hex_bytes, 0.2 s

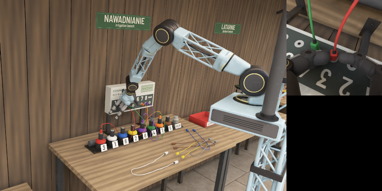R -73 645 1876, -12 82 56, -66 35 -66, 14, tips 0 -20 156, 30 126 155, 0 17 159, -30 127 155. Camera 868, 2 28 96, 100 -8 0

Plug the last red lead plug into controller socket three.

7FD7FD754800800800D168007D480A8007E98118008347FE800800800
